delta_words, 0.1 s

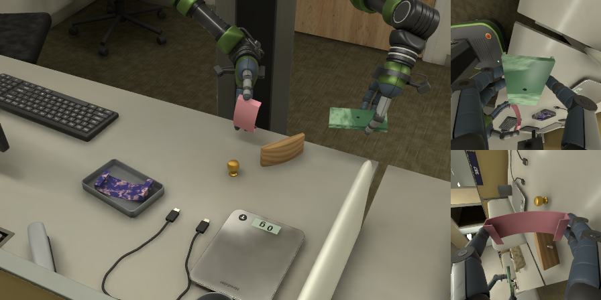R 43 794 1152, -7 38 -92, -6 92 39, 119, tips 0 -68 146, 12 68 147, -12 68 147. L 322 753 1058, -27 96 6, -19 1 -98, 59, tips 0 39 145, 12 -38 146, -12 -38 146. Base. Camera 907, 0 62 78, 100 0 0

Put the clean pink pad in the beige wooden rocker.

R right 5 down 1 near 2 tipnear 1 cw 10 tipright 28 close 15t500511503i500490503m500491503 L right 0 tipaway 0 close 15t500481497i500514498m500514497 B500500500
